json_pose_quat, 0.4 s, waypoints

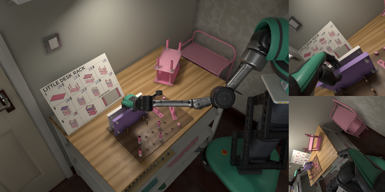R 306 -51 255, -49 86 -13, 64 26 -72, 96, tips 15 -12 123, 21 106 124, 4 106 125, -13 107 122, -28 104 102. L -13 805 147, 15 14 -98, -72 -66 -21, 21, tips 15 -30 124, 24 -65 125, 6 -66 125, -10 -40 65, -22 -39 59. Base. Camera -848 728 1152, 68 0 -74, 0 -100 -1
{"right": {"position": [0.306, -0.051, 0.255], "rotation": [0.655, -0.604, -0.447, -0.078], "gripper": 0.096, "thumb": [0.015, -0.012, 0.123], "index": [0.021, 0.106, 0.124], "middle": [0.004, 0.106, 0.125], "ring": [-0.013, 0.107, 0.122], "little": [-0.028, 0.104, 0.102]}, "left": {"position": [-0.013, 0.805, 0.147], "rotation": [0.094, -0.910, 0.401, -0.043], "gripper": 0.021, "thumb": [0.015, -0.030, 0.124], "index": [0.024, -0.065, 0.125], "middle": [0.006, -0.066, 0.125], "ring": [-0.010, -0.040, 0.065], "little": [-0.022, -0.039, 0.059]}, "base": [0.000, 0.000, 0.000]}

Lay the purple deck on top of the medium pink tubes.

{"left": {"position": [-0.013, 0.804, 0.128], "gripper": 0.014, "thumb": [0.015, -0.032, 0.124], "index": [0.023, -0.060, 0.125], "middle": [0.006, -0.061, 0.125], "little": [-0.022, -0.039, 0.060]}}
